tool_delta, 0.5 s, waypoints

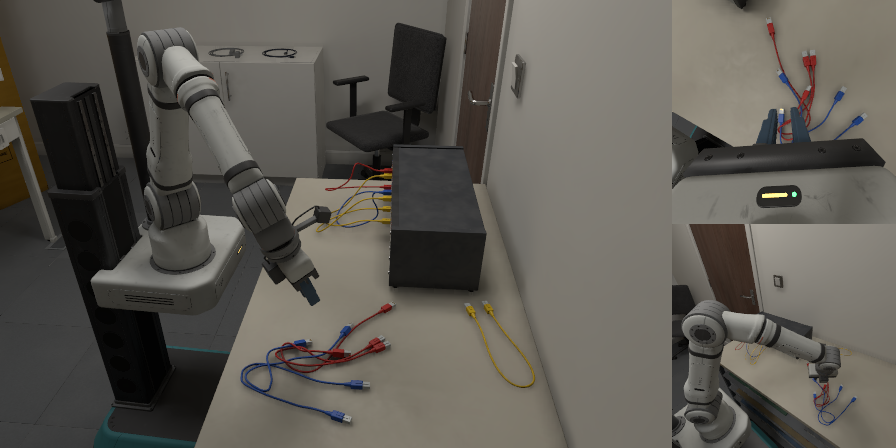R -57 612 782, 31 93 18, 49 0 -87, 18. Base. Camera 745, -1 51 86, 100 1 0

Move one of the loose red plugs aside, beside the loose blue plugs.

R509552579480487564501
